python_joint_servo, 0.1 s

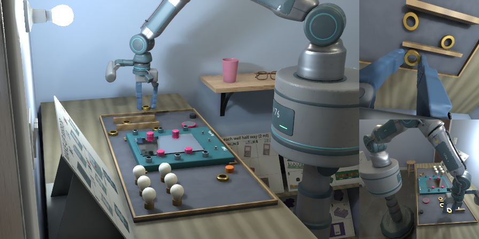R joints 38 63 78 0 38 59, 550 -404 59, 2 -1 -100, 99 -12 2, 34. Torso joints 356. Base. Camera 948 1399 663, -28 -90 -34, -96 29 1
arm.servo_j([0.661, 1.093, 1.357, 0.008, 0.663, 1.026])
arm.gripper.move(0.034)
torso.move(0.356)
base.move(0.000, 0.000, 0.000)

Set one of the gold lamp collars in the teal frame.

arm.servo_j([0.597, 1.057, 1.367, -0.060, 0.782, 1.114])
arm.gripper.move(0.026)
